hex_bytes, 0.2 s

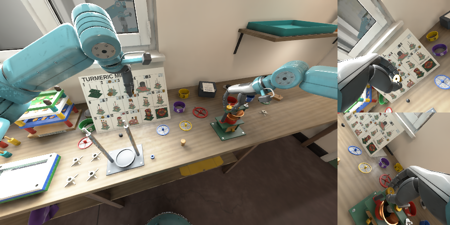R 282 349 390, 0 100 1, -56 0 83, 17, tips 14 29 124, 24 60 125, 7 61 125. L -146 241 360, 0 100 1, 26 1 -97, 19, tips 15 -28 125, 23 -62 125, 6 -62 126. Base. Head 0 45. Camera 524, 0 71 71, 100 0 0

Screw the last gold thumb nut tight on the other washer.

8008008007FE7FF96CFC280880E7FF7F87EE7F27F77F4801800800800800800800F4E800800800800800800800800800800800800800800
